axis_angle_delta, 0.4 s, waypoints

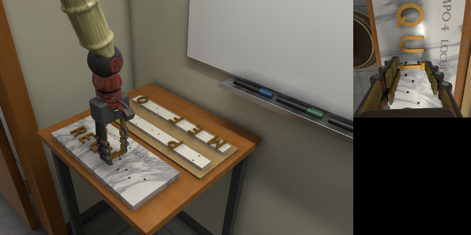R 527 -113 60, -1 0 -100, 97 -26 -1, 49. Camera 16 -576 633, 73 38 -56, 48 -88 2

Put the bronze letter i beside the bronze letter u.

position: 0.0 -0.1 -0.9; rotation: -0.15 -0.32 0.94 0.1; gripper: 3.6
